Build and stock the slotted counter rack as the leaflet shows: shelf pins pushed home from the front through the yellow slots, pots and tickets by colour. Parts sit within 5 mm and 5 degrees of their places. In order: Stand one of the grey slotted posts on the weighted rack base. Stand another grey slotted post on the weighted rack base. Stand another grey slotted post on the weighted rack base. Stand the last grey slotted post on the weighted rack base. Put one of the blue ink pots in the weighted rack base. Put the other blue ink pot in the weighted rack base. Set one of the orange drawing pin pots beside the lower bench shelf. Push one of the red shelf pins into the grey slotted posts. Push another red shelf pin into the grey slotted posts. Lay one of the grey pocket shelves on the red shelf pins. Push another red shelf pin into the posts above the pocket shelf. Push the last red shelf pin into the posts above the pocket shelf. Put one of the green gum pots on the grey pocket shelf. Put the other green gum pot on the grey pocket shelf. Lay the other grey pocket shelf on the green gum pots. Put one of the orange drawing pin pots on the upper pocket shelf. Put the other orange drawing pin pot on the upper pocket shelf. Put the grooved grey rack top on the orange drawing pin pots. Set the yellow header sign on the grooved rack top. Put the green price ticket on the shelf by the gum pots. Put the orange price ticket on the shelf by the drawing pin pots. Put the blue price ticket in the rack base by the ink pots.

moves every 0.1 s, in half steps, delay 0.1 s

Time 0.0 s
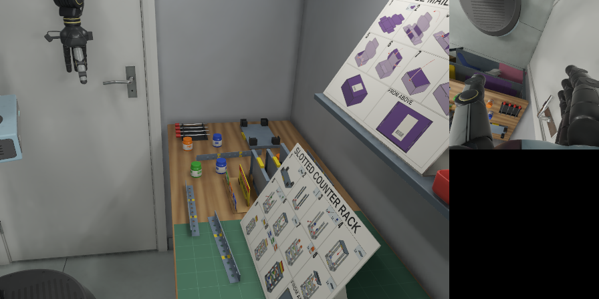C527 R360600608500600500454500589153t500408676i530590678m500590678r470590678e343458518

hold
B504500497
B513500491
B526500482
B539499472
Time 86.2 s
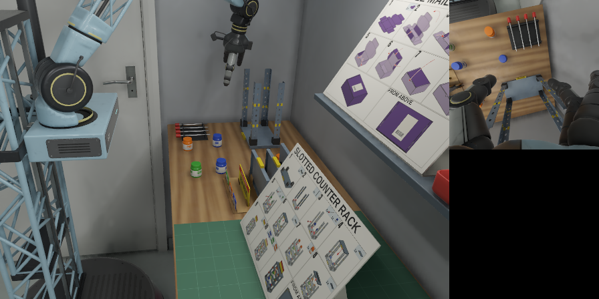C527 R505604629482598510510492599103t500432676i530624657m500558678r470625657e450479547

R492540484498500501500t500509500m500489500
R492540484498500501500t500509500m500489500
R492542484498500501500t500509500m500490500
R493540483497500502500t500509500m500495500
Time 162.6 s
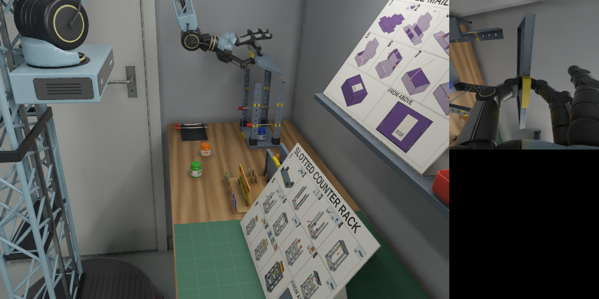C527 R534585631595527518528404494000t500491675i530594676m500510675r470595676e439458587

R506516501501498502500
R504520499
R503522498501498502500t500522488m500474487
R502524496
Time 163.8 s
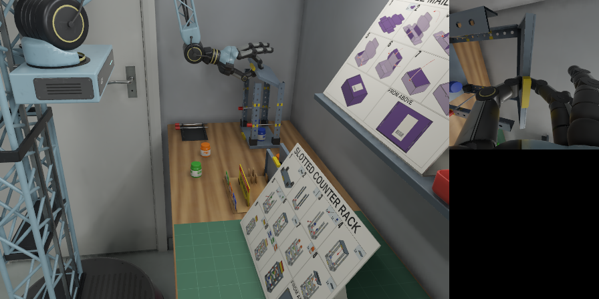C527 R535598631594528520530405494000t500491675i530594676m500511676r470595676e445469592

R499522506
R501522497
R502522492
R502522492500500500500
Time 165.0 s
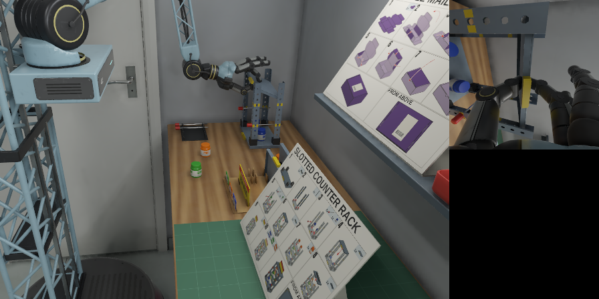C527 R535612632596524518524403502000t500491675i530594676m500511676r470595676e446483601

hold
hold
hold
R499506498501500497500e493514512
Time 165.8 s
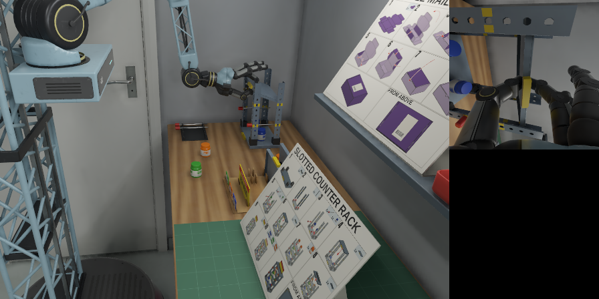C527 R534620631597517517517402502000t500491675i530594676m500511676r470595676e446495607

R496568498502498484500
R496572498503498483500
R496574498503498483500
R496568498502500484500
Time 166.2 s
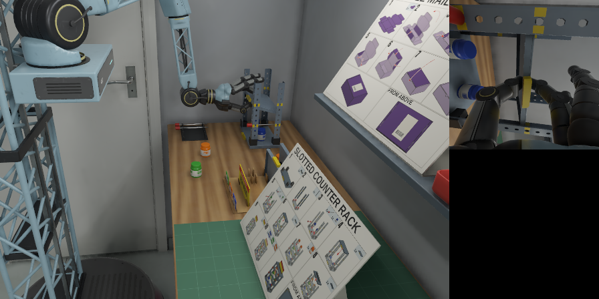C527 R534634631598507518507400501000t500491675i530594676m500511676r470595676e447515612

R496558498502500484500
R499544498501498487500
R499534498502498492500
R499524498502500492500
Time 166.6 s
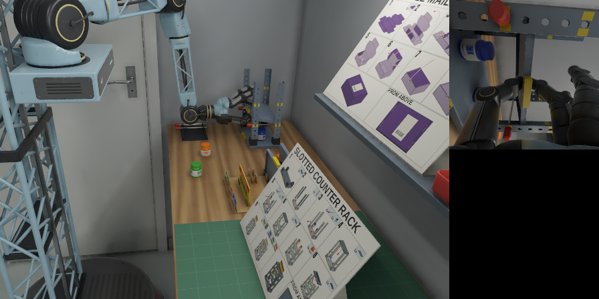C527 R533644631598498518498400500000t500491675i530594676m500511676r470595676e447531614

R497520499503500493500
R500514500501500494500
R500508500
hold
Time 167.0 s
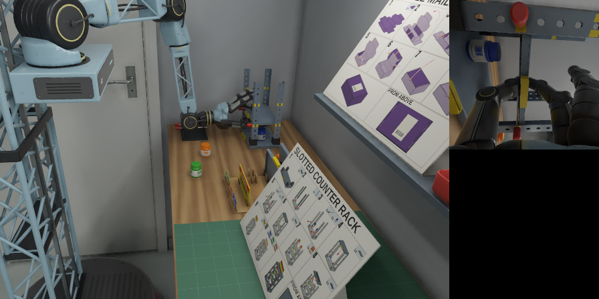C527 R533647631598494518494400499000t500491675i530594676m500511676r470595676e446537615

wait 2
R499502498t500511495m500487495
Rt500499500m500499500
R500504500m500501500
R502504499
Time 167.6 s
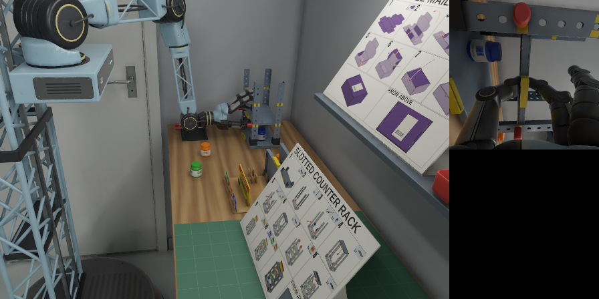C527 R533648631598494518494400499000t500490675i530594676m500512676r470595676e446537615

R502504499t500499499m500499499
R502504499t500498500m500499499
Rt500494500i500502499m500502499r500502499
Rt500488501i500515492m500508500r500515491
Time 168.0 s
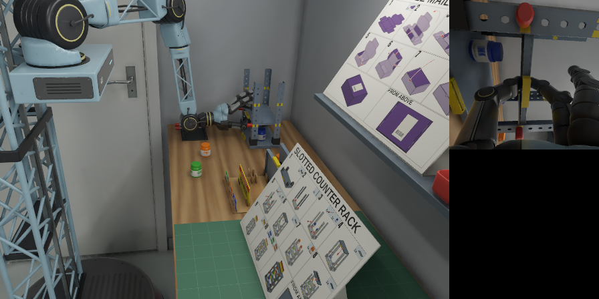C527 R533649631598494518494400499006t500488675i530594676m500516677r470595676e446538615

Rt500488501i500517491m500511501r500519489
Rt500491501i500516490r500519488
Ri500515489m500503501r500515489
R497498499i500513490m500499501r500511492
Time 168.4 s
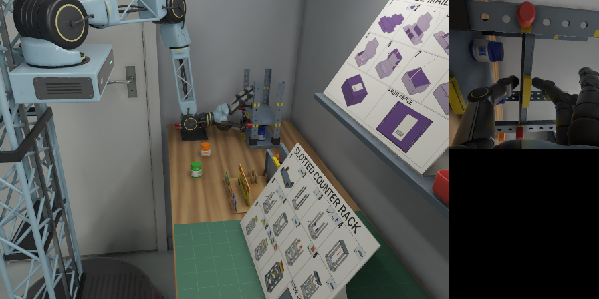C527 R533649631598494518494400499027t500476676i530614665m500526677r470617663e446538615

R492500498m500497500r500507494
R478500496t500499500i500505496m500497500
R464500493
R444500489r500501499
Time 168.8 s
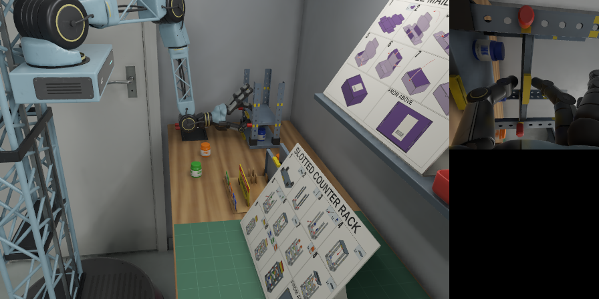C527 R529649630598494518494400499025t500475676i530624658m500523678r470624657e445538615

R429500488504498502500t500502500e470490516
R417502488512496514500m500499500
R413500493520494525500t500506498i500497502m500492497r500497503
R421500498529492539500t500501500i500501499m500498500r500501500
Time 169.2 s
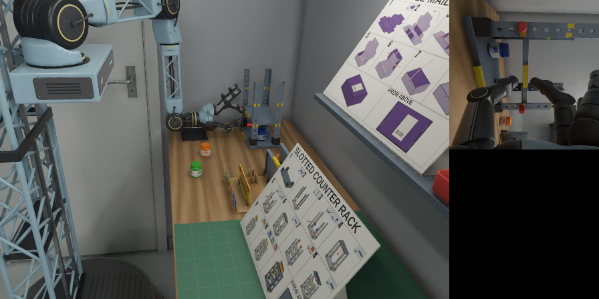C527 R513649628598502521504400492020t500477676i530623658m500521677r470624657e440532617

R427504503535490549500t500504499i500499501m500495499r500499501
R432504507541494557500t500499501i500502498m500503502r500501499
R431506508543498560500i500501499m500502501r500501499
R429504509543504563500
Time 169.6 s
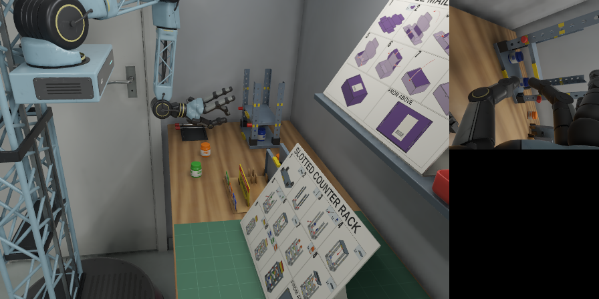C527 R498651629591530529539414467018t500479676i530624657m500520678r470624658e447514612

R427506511543508563500
R426506512541516564500t500499500
R423508511539522565500
R421508515536528567500
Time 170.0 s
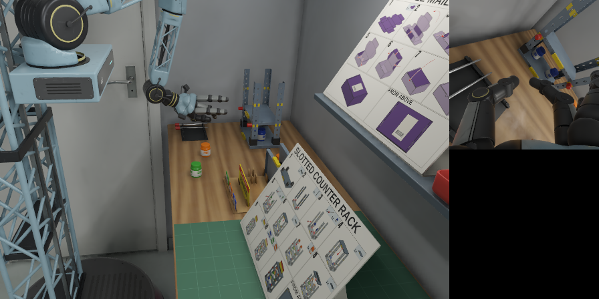C527 R484653631577554533562445444020t500478676i530624657m500520678r470625657e457504603

R418508514532532568500
R412508516529538567500
R406510515523544566500e552482441
R406512518515548562500
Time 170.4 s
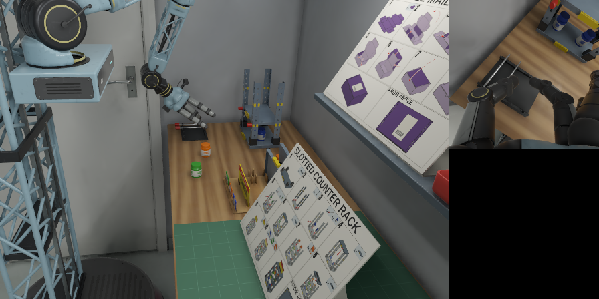C527 R464655634552580530557494418020t500477676i530624657m500520678r470625657e472496588

R410510520509548557500
R419510519504546548500
R428508515500540539500
R447506511499528527500
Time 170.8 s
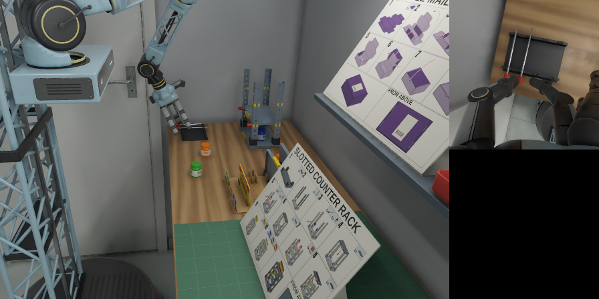C527 R446658637532593520526511404020t500477676i530624657m500520678r470625657e476497584

R467504508498518518500
R485504503
hold
hold
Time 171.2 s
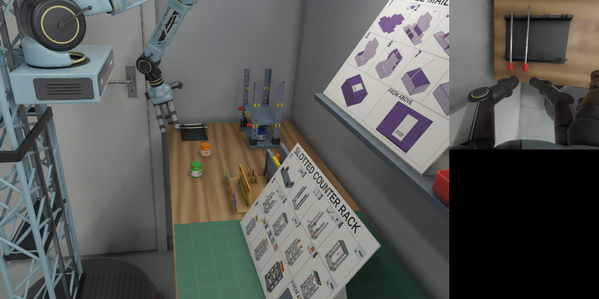C527 R441658638526595516517512402020t500477676i530624657m500520678r470625657e476498584

hold
R502506499
R503514501500502500500
R507526503
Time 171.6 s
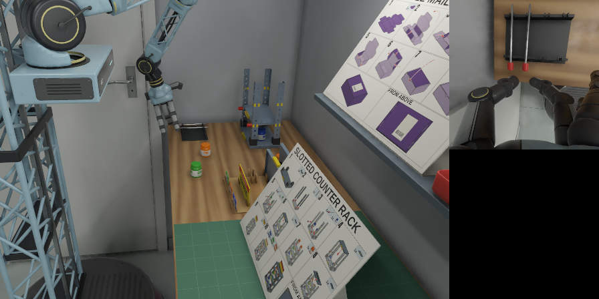C527 R442659638525595516517512402020t500477676i530624657m500520678r470625657e476498584

R509532503
R511534502
R511530502
R514522503
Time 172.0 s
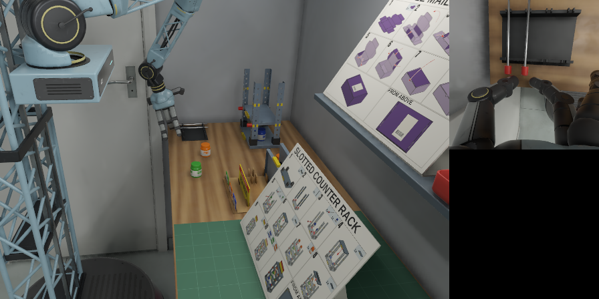C527 R444666639526595516517512402020t500477676i530624657m500520678r470625657e477504585

R517514503
R519506504
R518502502
R514500503
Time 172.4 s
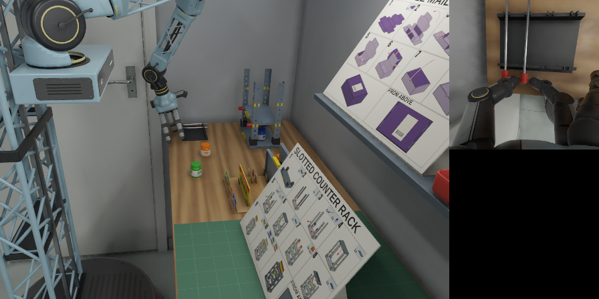C527 R447668639526595516517512402020t500478676i530624657m500520678r470625657e479506585

R511500502
hold
hold
Rt500501500m500499500
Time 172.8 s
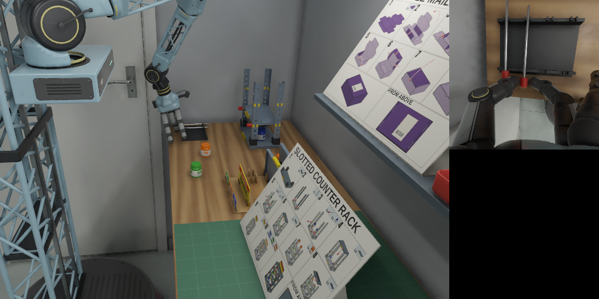C527 R449668640526595516517512402019t500478676i530624657m500520678r470625657e479506584

Rt500504500m500496500
hold
Rt500504500m500496500
Rt500499500m500499500
Rt500501500i500498503m500497499r500497502
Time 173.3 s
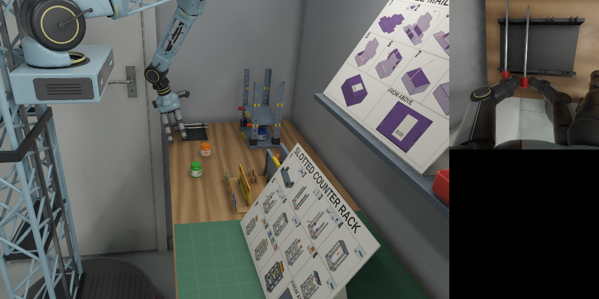C527 R449668640526595516517512402014t500481676i530624657m500518678r470625657e479506584

Ri500496503r500495504
Rt500502499i500495504m500497499r500494505
Ri500495505
Ri500497503r500496503
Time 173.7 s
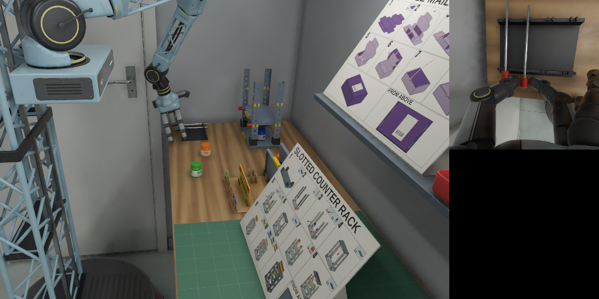C527 R449668640526595516517512402013t500481676i530620661m500517678r470619662e479506584

Ri500496503r500497502
Ri500499500
R500494500499502498500
R500488500499502496500
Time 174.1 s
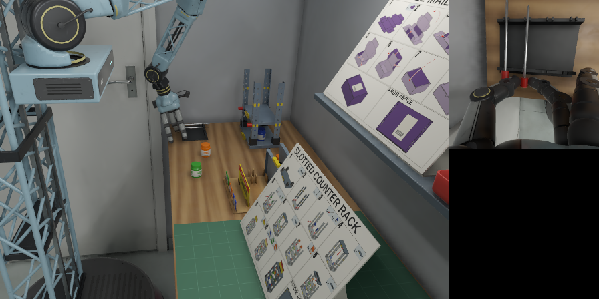C527 R449668640526595516516512402013t500481675i530613667m500517678r470616664e479506585

R499480498500500486500
R498476497499500477500
R497476495496498466500
R498482497496496462500
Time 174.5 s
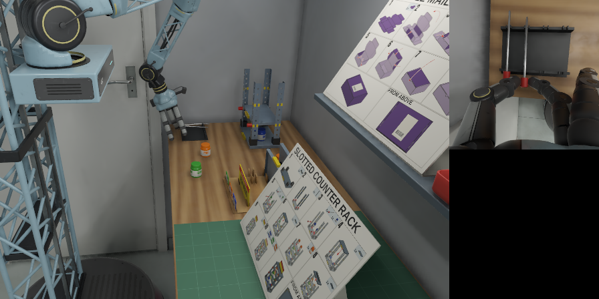C527 R449664639536592515517509402013t500481675i530613667m500517678r470616664e475504588

R497488495496494459500
R497492495496496459500
R495496496499496467500
R496500498500498478500
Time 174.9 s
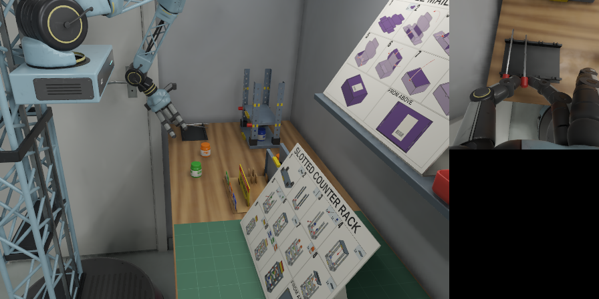C527 R449662638560578515523501403013t500481675i530613667m500517678r470616664e459507602

R499500498499500488500
hold
hold
hold
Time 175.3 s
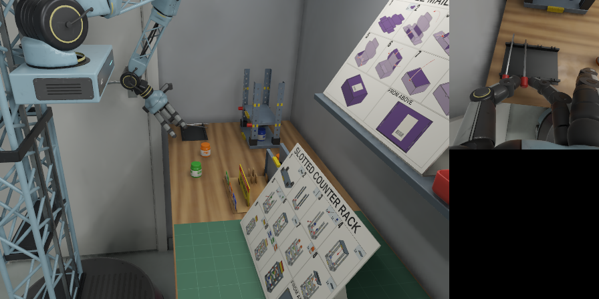C527 R449662638564575515523500403013t500481675i530613667m500517678r470616664e457508605

Rt500503499i500507495m500494498
Rt500510497i500506496m500484494r500498502
Rt500518493i500502498m500473487r500495504
Rt500522490i500497502m500468483r500492505
Ri500492506m500468483r500492505
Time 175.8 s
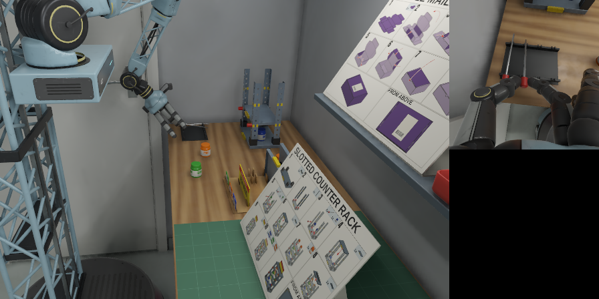C527 R449662638564575515523500403010t500483675i530616664m500516677r470613666e457508605

Ri500492505m500467483r500492505
Ri500492505r500492505
Ri500495503r500492505
R500498500i500493504r500492504
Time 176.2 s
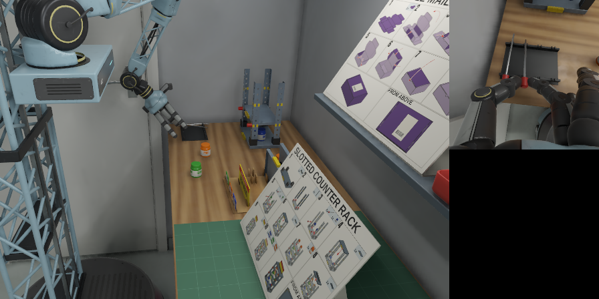C527 R449662638564575515523500403009t500483675i530607671m500516677r470603672e457508605

R502494499
R502486499
R504472495i500496502r500498501
R508460487498498497500
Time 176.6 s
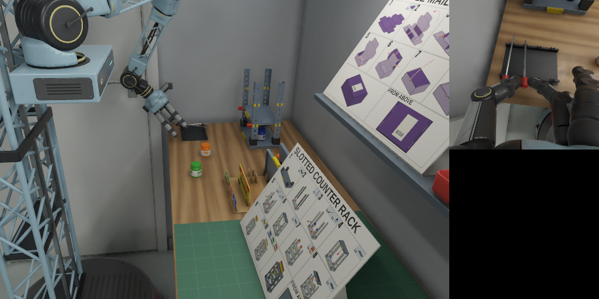C527 R449660638564575515523500403009t500483675i530601674m500516677r470596676e457506604

R524448467494498492500
R539442447489498488500
R556440426487498485500i500498501
R566444412485496481500
